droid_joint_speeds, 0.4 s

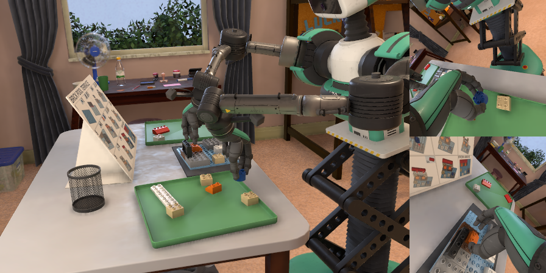R joints 116 31 -112 95 80 -105 145, 541 -187 77, 0 1 -100, 9 -100 -1, 38, tips 15 21 124, 24 75 125, 6 73 125, -10 42 57, -22 41 51. L joints 99 38 -91 79 124 -91 -95, 499 125 74, -1 2 -100, 72 69 1, 24, tips 15 -27 124, 24 -65 125, 6 -66 125, -10 -43 56, -22 -42 51. Torso joints 172. Base. Camera 830 967 459, -26 -92 -30, -96 29 -4

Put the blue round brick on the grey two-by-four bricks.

[0.20, -0.01, 0.02, -0.36, -0.32, 0.53, -1.45, 0.55, 0.000, 0.000, 0.000, 0.000, -0.004, 0.000, 0.000, 0.000, 0.000, 0.000, -0.002, 0.012, 0.002, -0.001, 0.010, 0.08, -0.13, -0.12, 0.59, -0.38, 1.20, 1.80, 0.91, -0.001, 0.005, 0.002, 0.000, 0.000, 0.000, 0.000, -0.002, 0.001, 0.000, 0.000, 0.000, 0.000, 0.000, 0.000, 0.003, 0.000, 0.000, 0.000]
